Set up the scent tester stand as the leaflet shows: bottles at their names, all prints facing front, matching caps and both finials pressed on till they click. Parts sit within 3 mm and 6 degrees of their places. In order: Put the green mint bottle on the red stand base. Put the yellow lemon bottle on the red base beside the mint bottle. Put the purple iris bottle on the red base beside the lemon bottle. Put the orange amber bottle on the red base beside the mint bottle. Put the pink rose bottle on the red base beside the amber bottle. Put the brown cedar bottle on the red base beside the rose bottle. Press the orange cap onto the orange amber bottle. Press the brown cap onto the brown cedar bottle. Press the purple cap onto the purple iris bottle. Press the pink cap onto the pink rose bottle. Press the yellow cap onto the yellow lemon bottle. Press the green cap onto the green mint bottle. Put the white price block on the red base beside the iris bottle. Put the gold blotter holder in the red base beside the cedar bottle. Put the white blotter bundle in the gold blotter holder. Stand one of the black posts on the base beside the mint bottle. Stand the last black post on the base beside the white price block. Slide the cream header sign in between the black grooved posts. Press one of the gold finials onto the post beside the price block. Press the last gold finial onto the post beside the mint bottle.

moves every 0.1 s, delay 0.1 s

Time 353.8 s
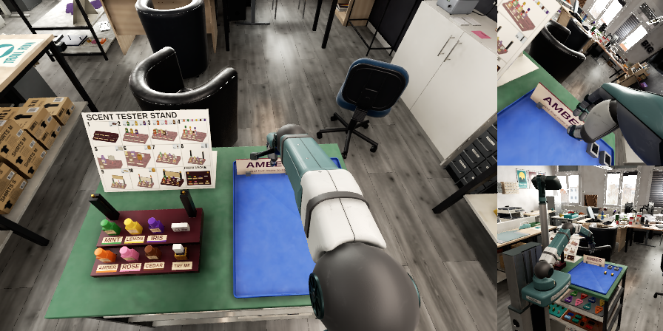C553 R521654374500600499495501600018t515530624i521562626m504563625e530575263 E587553

R498521531t500501500i500499500m500499500
R499518525t500504500i500498500m500498500
R500516514t501507498i500496499m500497499
R500516505t500498501i500502501m500501501
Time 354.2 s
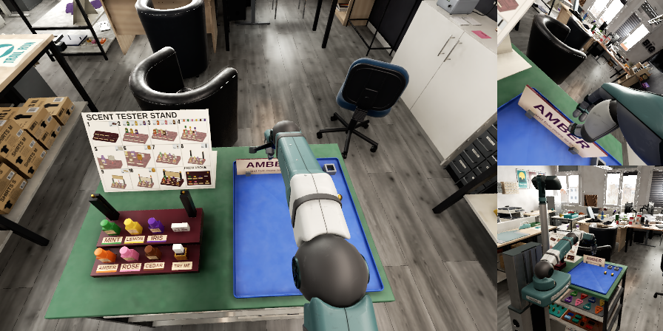C553 R520661385500600499495501600013t515533624i521560625m504562625e529590270 E587553

R500517500i500504501m500502501
R500517500
R500515500
R500511500
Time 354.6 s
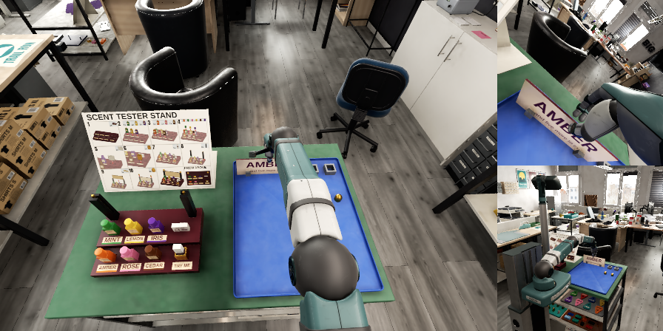C553 R520669386500600500495500600015t515532624i521562625m504563626e529597272 E587553

R500506499
hold
hold
hold
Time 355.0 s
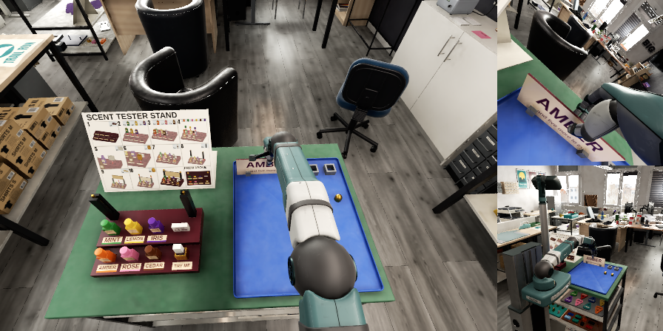C553 R520671386500600500495500600016t515531625i521562625m504563626e529597272 E587553

Rt500506500i500495500m500494500
hold
Rt500506500i500494500m500494500
Rt500505500i500494500m500494500
Rt500505500i500494500m500494500
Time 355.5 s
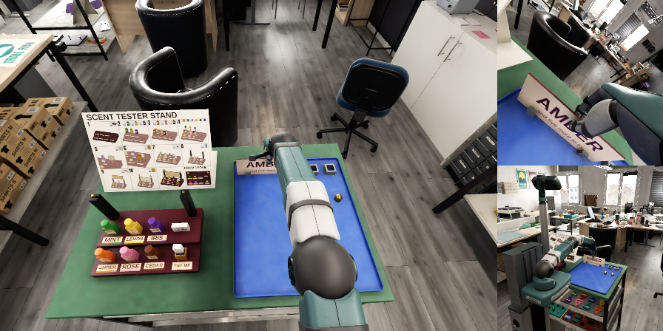C553 R520671386500600500495500600004t515537625i521556626m504556626e529597272 E587553

Rt500501499i500497499m500499499
Rt500506497i500497498m500499498
Rt501511496i499495497m500498498
Rt501513495i499493497m500496498
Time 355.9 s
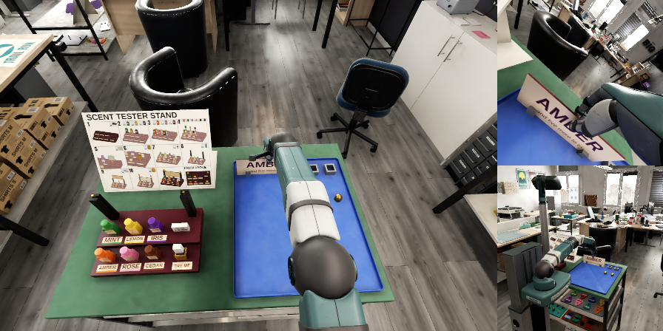C553 R520672386500600500495500600001t515538624i521554625m504555625e529597272 E587553

Rt501512496
R500492500
R500479500
R500465494
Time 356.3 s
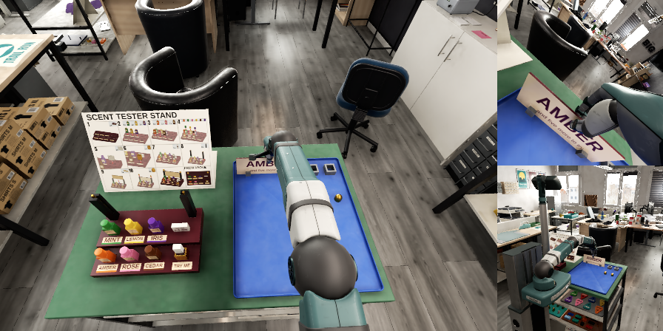C553 R520668386500600500495500600000t515539624i521554625m504554625e529595271 E587553

R499456483
R498452472
R497452466
R497453464499500501500
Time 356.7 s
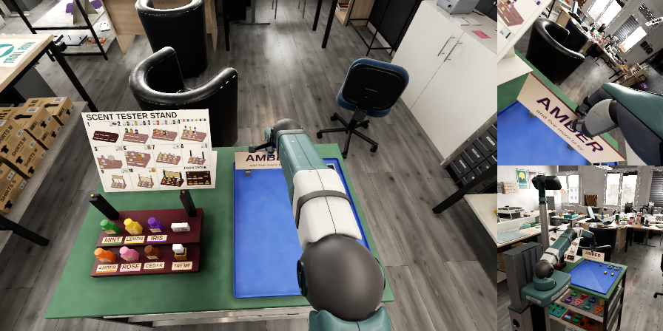C553 R519650377500600501495499600000t515539624i521554625m504554625e529573262 E587553

R498454464
R498454464
R497454464
R497454464499500501500
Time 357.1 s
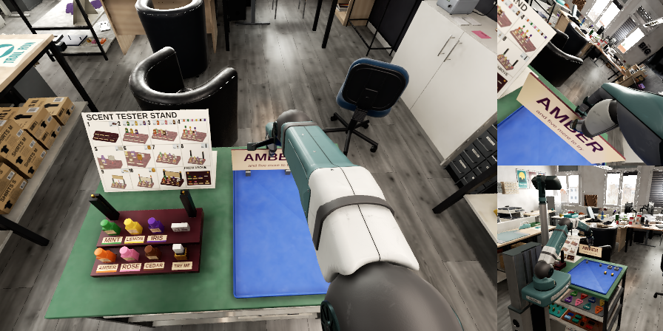C553 R518631362499600501495499600000t515539624i521554625m504554625e529555248 E587553

R497454464
R497454465
R497454465
R498459468
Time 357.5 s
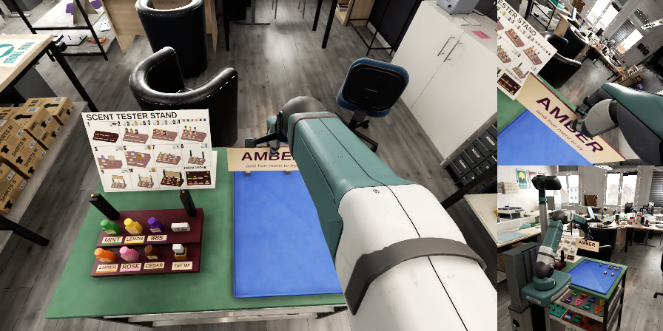C553 R517612347498600501495499600000t515539624i521554625m504554625e530542232 E587553

R498467474499500500500
R498479484
R499490494499500500500
hold
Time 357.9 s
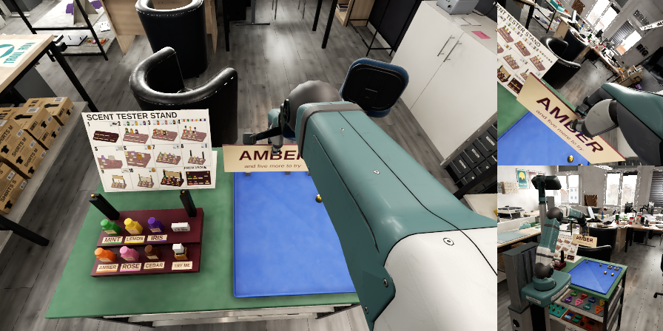C553 R516603340498600500495500600000t515539624i521554625m504554625e530538224 E587553

R500499500
hold
hold
hold
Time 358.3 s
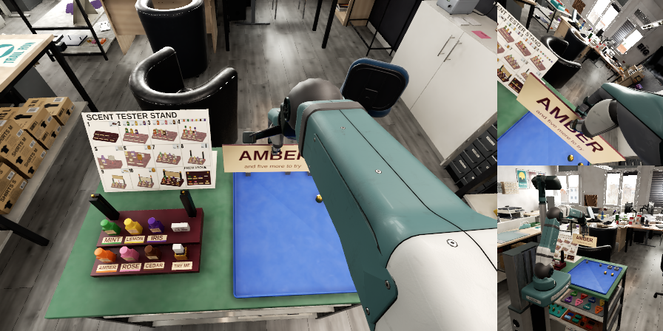C553 R516603340498600500495500600000t515539624i521554625m504554625e530538224 E587553

R501500500 B495500501
B486500501
B474500500
B464500500
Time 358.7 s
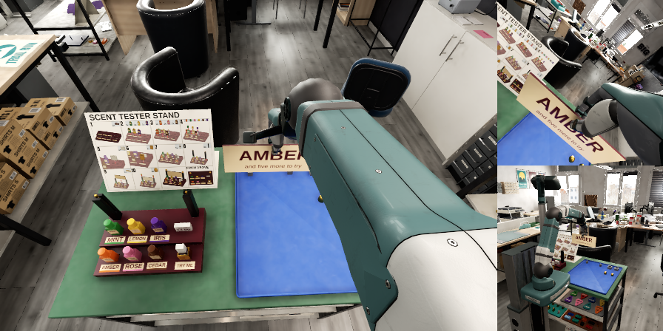C553 R516603340497600500495500600000t515539624i521554625m504554625e529538224 E587553

B455500500
B447500500
B440500500
B435500500
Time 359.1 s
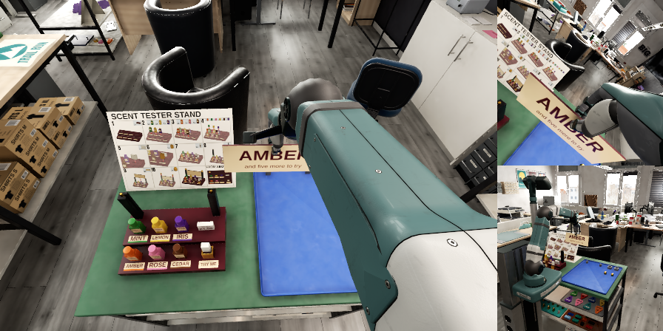C553 R516603340497600500495500600000t515539624i521554625m504554625e533538224 E587553

B431500500
B429500500
B429500501
B430500501
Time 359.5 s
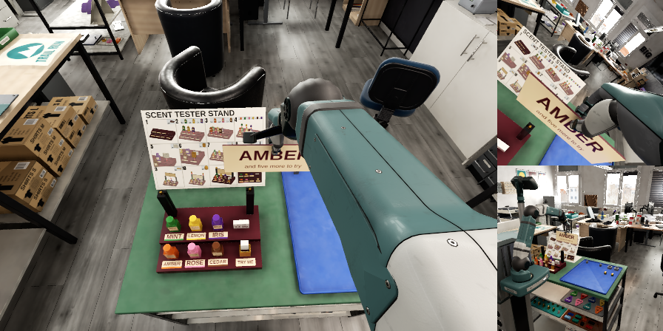C553 R517603340498600500495500600000t515539624i521554625m504554625e530538224 E587553

B434500501
B438500500
B444500500
B452500500
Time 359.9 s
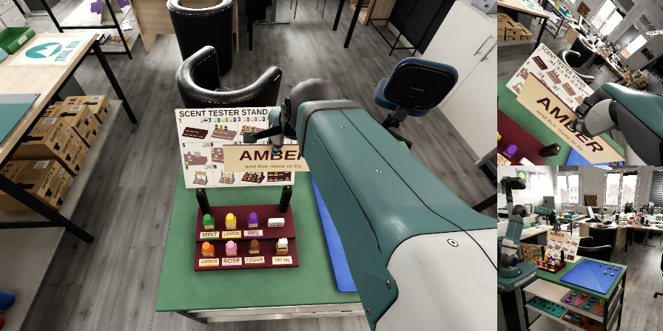C553 R517603340498600500495500600000t515539624i521554625m504554625e531538224 E587553

B462500500
B471500500
B482500500
hold
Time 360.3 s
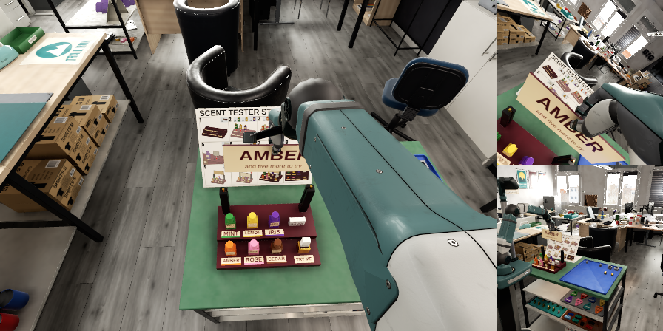C553 R517603340498600500495500600000t515539624i521554625m504554625e531538224 E587553

hold
hold
hold
hold
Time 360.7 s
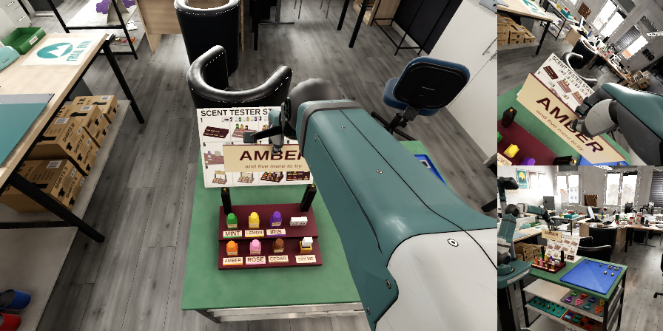C553 R517603340498600500495500600000t515539624i521554625m504554625e530538224 E587553

hold
hold
hold
hold
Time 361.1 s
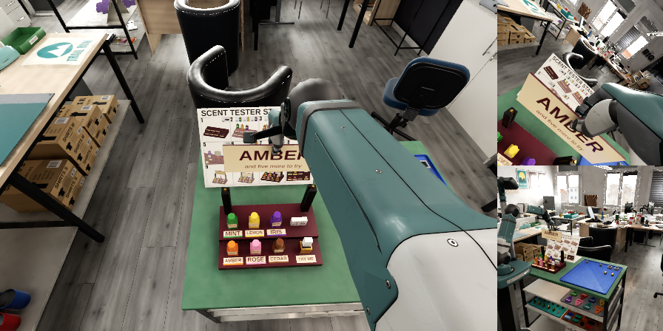C553 R517603340498600500495500600000t515539624i521554625m504554625e530538224 E587553

R500511499501500500500
R501523499502500500500
R500531500503500500500
R500531500503500500500
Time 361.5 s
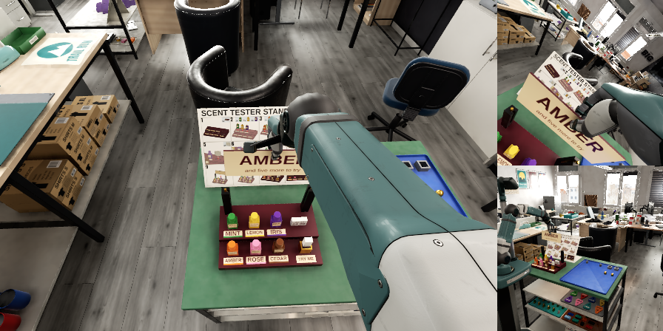C553 R517609340498600502495498600000t515539624i521554625m504554625e530538224 E587553

R500530499503499500500
R500526499
R500518499501500500500
R500511500
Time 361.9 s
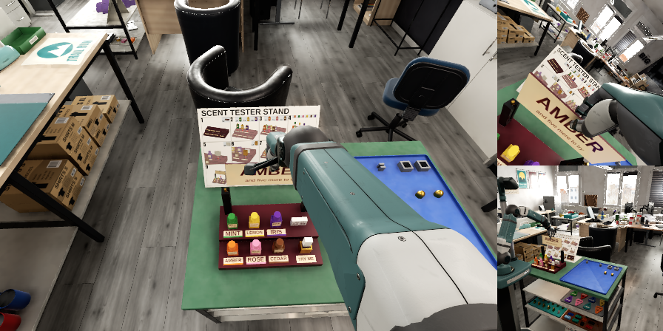C553 R517621340498600505494495600000t515539624i521554625m504554625e530539226 E587553

R500507500
R500505500t500510496
hold
hold
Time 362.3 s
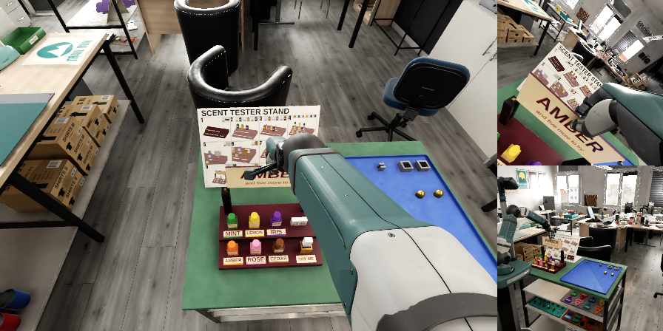C553 R517623340498600505495495600000t515539624i521554625m504554625e530540227 E587553

hold
R500501499
R500503499501500500500
R499505499
R499505499
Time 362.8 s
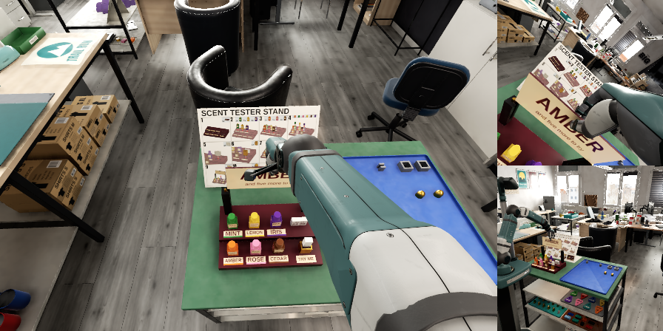C553 R517624340498600506494494600000t515539624i521554625m504554625e530540227 E587553

R500505499
R500505500
R500504500
R500504500
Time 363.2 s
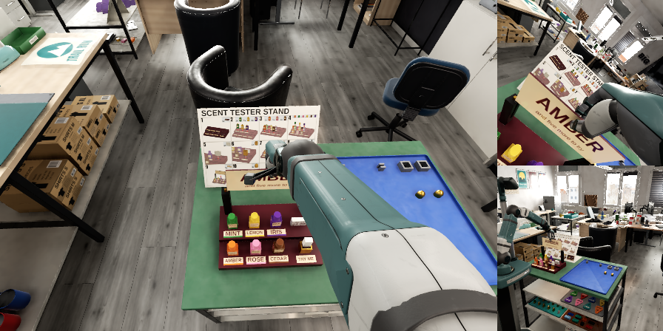C553 R516627340497600506494494600000t515539624i521554625m504554625e530540228 E587553

R501503499
R502502499
R502502500
R501504500
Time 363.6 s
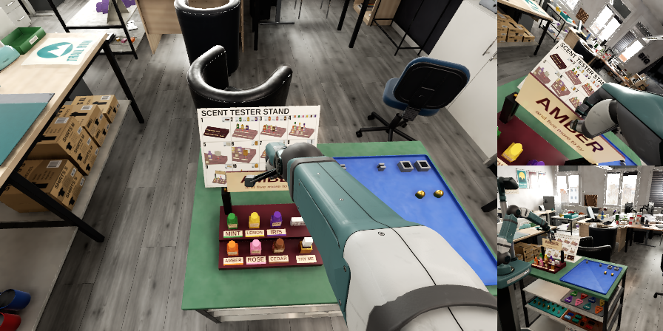C553 R517628340498600506495494600000t515539624i521554625m504554625e530540228 E587553

R500504500
hold
hold
hold
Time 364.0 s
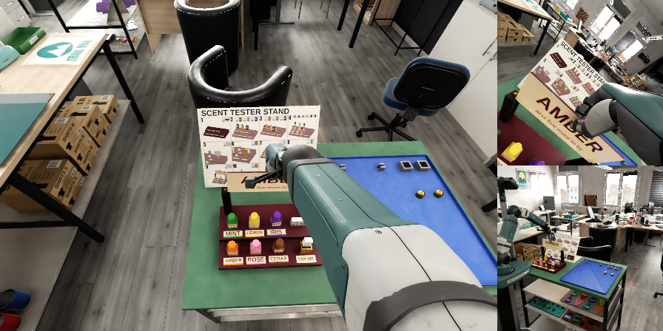C553 R517629340498600506495494600000t515539624i521554625m504554625e530541229 E587553

R500507500
R500515500
R500520500
R500520500
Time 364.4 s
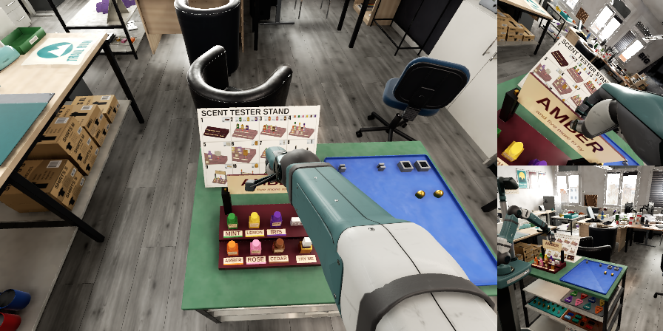C553 R517633340498600506495494600000t515539624i521554625m504554625e530541230 E587553

R499519499
R499519499
R499520500
R500520500
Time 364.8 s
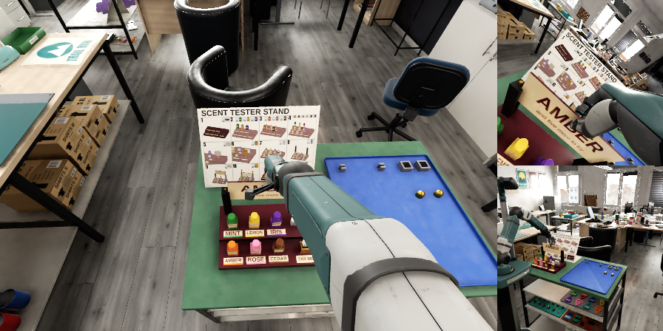C553 R517642340497600506494494600000t515539624i521554625m504554625e529543233 E587553

R500519500
R500516500
R499512500
R499509499
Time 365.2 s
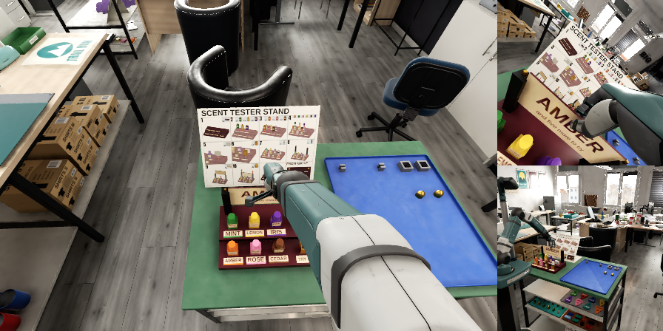C553 R516650340497600506494494600000t515539624i521554625m504554625e529546238 E587553

R500508499
R500507500
R500505500
hold
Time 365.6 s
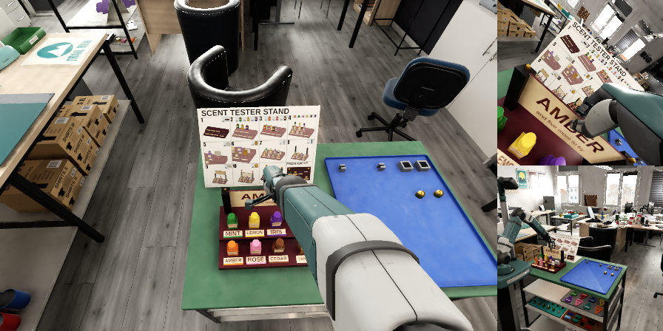C553 R516652340497600506494494600000t515539624i521554625m504554625e529547239 E587553

hold
hold
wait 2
Rt501505499i500496499m500498499
R500499500t500501500i500499500m500499500
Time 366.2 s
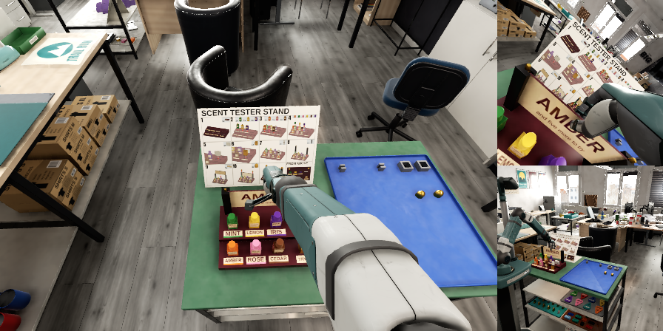C553 R516653340497600506494494600000t515539624i521554625m504554625e529547239 E587553

Rt500498500i500502500m500502500
R500496500t500496500i500504500m500505500
R500486500t500490500i500512500m500512500
R503475500t500482500i500518500m500516500
